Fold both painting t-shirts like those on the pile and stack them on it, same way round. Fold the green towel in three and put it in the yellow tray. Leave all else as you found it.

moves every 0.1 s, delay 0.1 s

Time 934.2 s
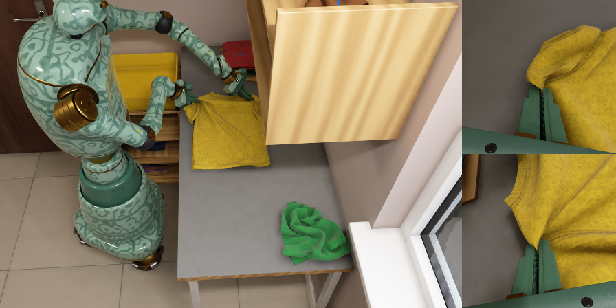C551 R463842604562571533516530406003e419800514 L521841605565574483449525418002e429769646

hold
hold
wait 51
L499499500
hold
hold
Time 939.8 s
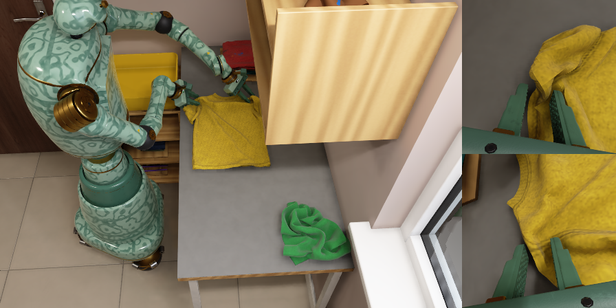C551 R463841604562571533516530406028e419800514 L521841605565574483449525418027e429769646

hold
R495494503500500499505e504497503 L496492504500499500506
R492487506500501500500e506494506 L492485507500496500500
R493480505497501502500e509491508 L491478507498492501500
R496476501495501505500e512488509 L492476503497489504500
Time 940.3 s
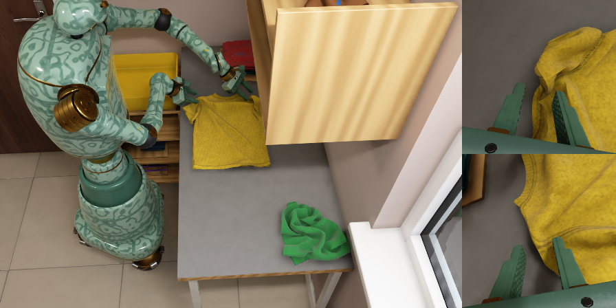C551 R461838606562571533515530406033e420799515 L519837607565575485452525416033e427768649

R498475498494501507500 L494475501496488505500
R499475497493501507500 L494476500496487506500
R500477496493501507500 L494477500496487506500
R500478495493501507500 L494478500496488506500
R501479493493501506500e507488508 L495481499496488505500
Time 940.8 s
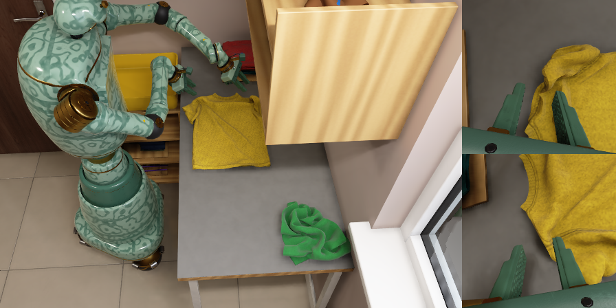C551 R460825604554581523511520403033e427792520 L516824608560580494471514405033e427763653

R501480491494501506500e504491507 L496483499497487505500
R501481489494501507500e508489504 L497485499497487506500
R503482487494501507500e511488503 L497488498496488506500
R503487488494501505500e508491502 L498492498497490505500
R502491490496501504500e505494501 L499495498498493503500
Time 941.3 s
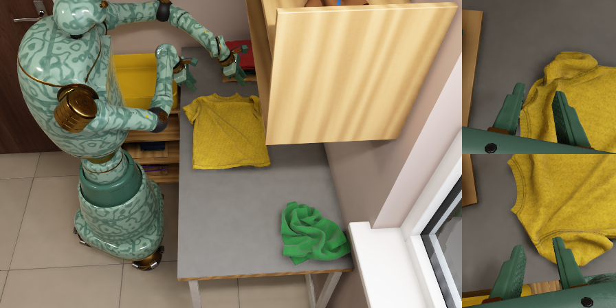C551 R461815599543589513508510401033e431786522 L514817607552585501493506400033e429758652

R501495494498501502500 L499497499499496501500
hold
hold
hold
R500499494500503501504 L497498499499498501506
R500499486501506502500 L493496499498495502500
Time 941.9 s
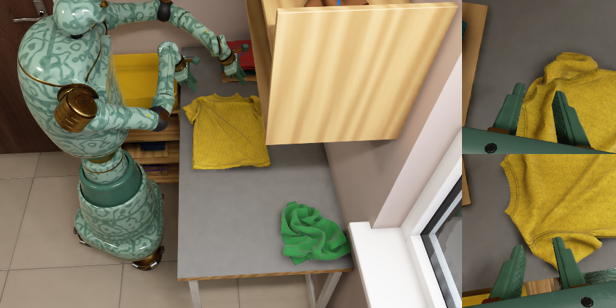C551 R462813597541591510507508401033e433784522 L514816607550586503497505400033e430757651

R501500478502510503500 L490494499496491503500
R501500473503513504500 L487493499495489504500
R501500471503514505500 L485493500495488504500
R500500470503514505500 L484494500495488505500
R500500471502514505500e509502478 L484495499495488505500
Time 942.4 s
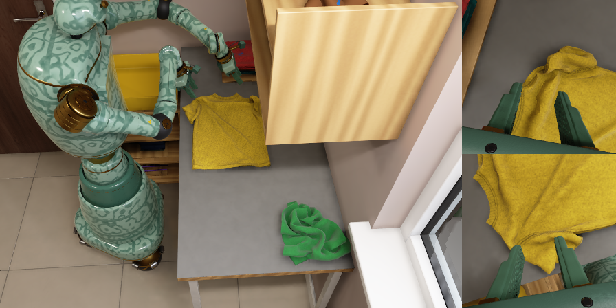C551 R462813585537593506487512402037e435787514 L508813607545589504514498401039e430756653

R501500471502515505500e509501478 L484496498495488505500
R501500472503514505500e507502479 L484497499495488504500
R500500473503514505500 L484497499495488504500
R500500473502514505500 L483498499495488505500
R501500473502515505500 L483499498494488505500
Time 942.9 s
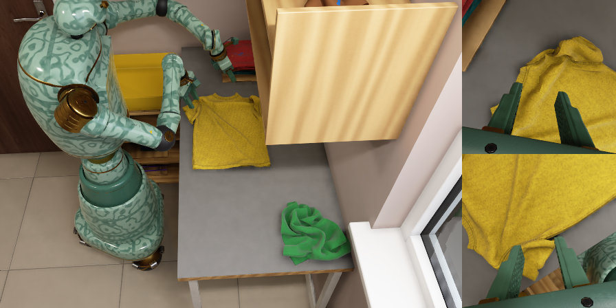C551 R462813570530595503462515409037e439789502 L500811606536593504536490407039e428754655

R501500474502514505500 L483499499495489504500
R500500475502514505500 L482499499495489504500
R500500476502514504500 L482500498495488505500
R500501476502513504500 L482500498496487505500
R501502476502513504500 L482501498497486504500
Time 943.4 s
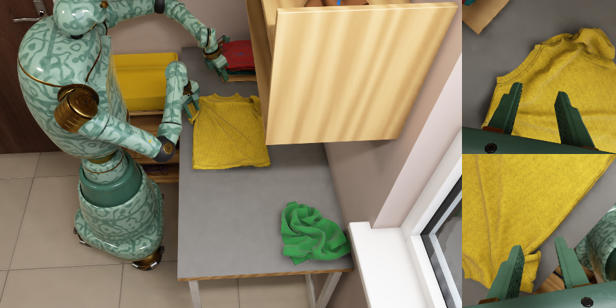C551 R463813556522597501438515423037e439790491 L490811606528596502556486419039e426752658

R501502476501512503500 L482502498497486504500
R500503477501512503500 L481503496497486504500
R501504477501512503500 L481504496498486504500
R501506478500512503500 L481505495498486503500
R501507478500512503500 L480507493498486503500
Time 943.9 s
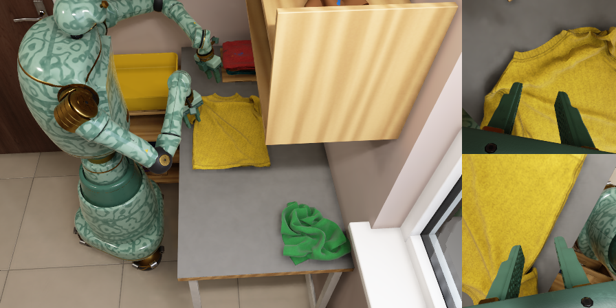C551 R463815544516599500421513440037e437793481 L480812604520598503577486437039e425751660

R500508478501512504500 L480508493498485504500
R501508478501511503500 L480509492498485504500
R501509478501512503500 L479510491498486504500
R501510479501512503500 L479511490498486504500
R501512480501512503500 L479511490498486504500
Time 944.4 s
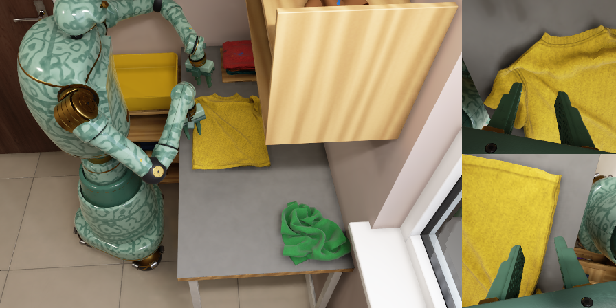C551 R464819532510599499409509459037e432796473 L470817601513599504591490461039e425752659

R501512480500511503500 L479512490498486504500
R500513480500512503500 L479513489497486504500
R500513482501512503500 L479514488497486503500
R501513482501512503500 L478515488498485503500
R501512483501511503500 L479515489498486503500
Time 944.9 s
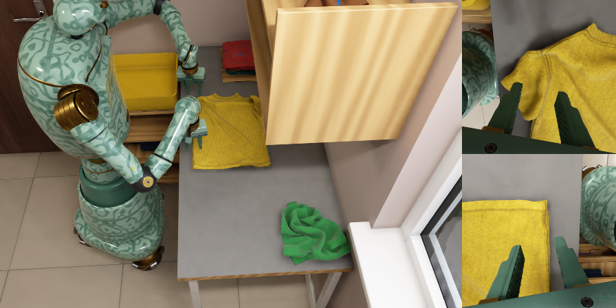C551 R464826521504600499402504480037e424801468 L459824595505600502599495487039e425755658

R501511486500509502500e489504495 L482512490498489503500
R500508490500507502500 L487509493499492502500
R500504495 L493505497499496501500
hold
hold
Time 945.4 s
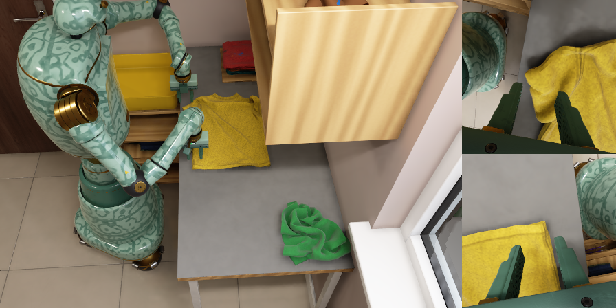C551 R465831515500600500400500495037e418803466 L450830591501600500600499505039e425759657

hold
R499504500 L500504500
R499509500 L499510500
R500515500 L498517500
R500519500 L498521501
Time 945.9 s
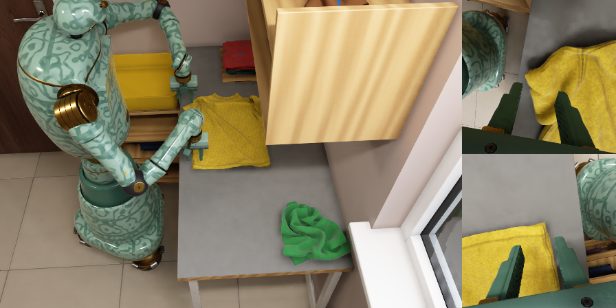C551 R465833515500600500400500495037e417805467 L450832591500600500600500505039e424760657

R499522500 L499522501
R499522500 L499522501
R499517500 L498518500500500500500
R499512500 L499513501
R500506500 L499507500
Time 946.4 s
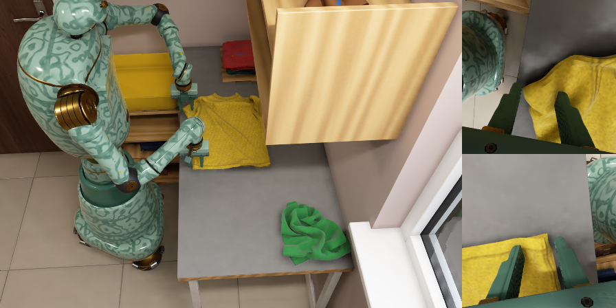C551 R465844515499600500400499495037e409810474 L450843591500600500600500505039e423767655

hold
L500500500
hold
R500503500500500500497 L500500500500500500497
hold
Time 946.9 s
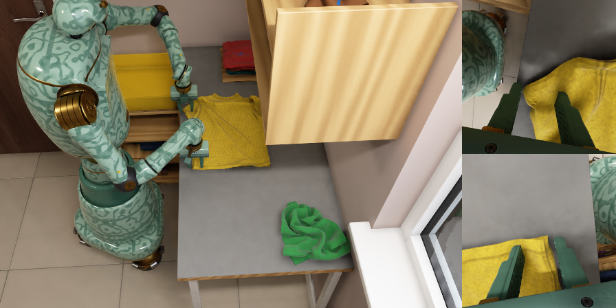C551 R465845515501600500400501495036e408810475 L450845591500600500600500505038e422768655

R499502500500500501497 L500500500500500500497
hold
R498502500500500501497 L499500500500500501497
hold
R497502500500500501497 L500500500500500500497
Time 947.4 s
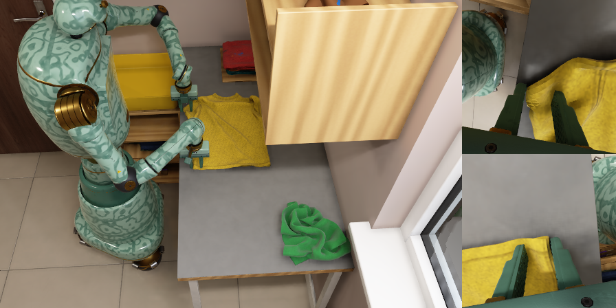C551 R465845515501600500400501495028e407810475 L450845591500600500600500505031e422768655

hold
R498502500500500501497 L499500500500500500497
hold
R498502500500500502497 L499500500501500500497
hold
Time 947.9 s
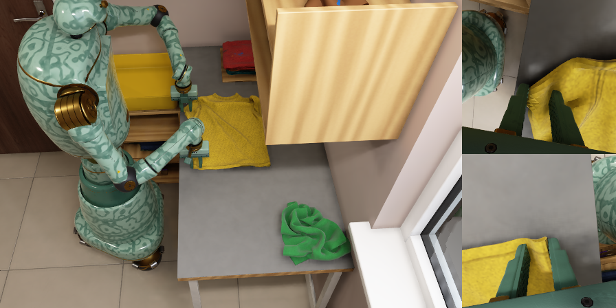C551 R465845515501600500400501495021e407810475 L450845591500600500600500505023e422768655

R497503500500500501497 L500501499500500500497
hold
R497502500500500501497 L499500500500500500497
hold
R497502500500500502497 L499500500500500501497
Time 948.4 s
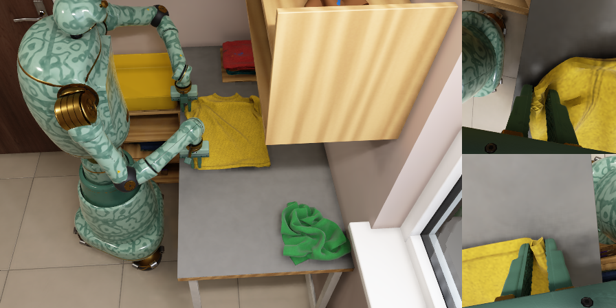C551 R465845515501600500400501495016e407810475 L450845591501600500600499505017e423768655

hold
R498503500500500501497 L499501499500500500497
hold
R497502500500500501497 L499500500500500500497
hold
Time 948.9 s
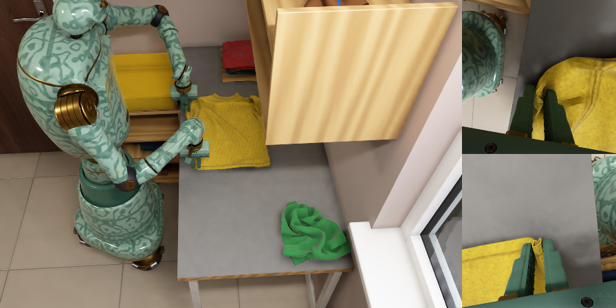C551 R465845515501600500400501495009e407810475 L450845591500600500600499505009e423768655

R497503500500500501497 L500501500500500500497
hold
hold
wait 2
R498500500 L501494500
R499496500 L503486500
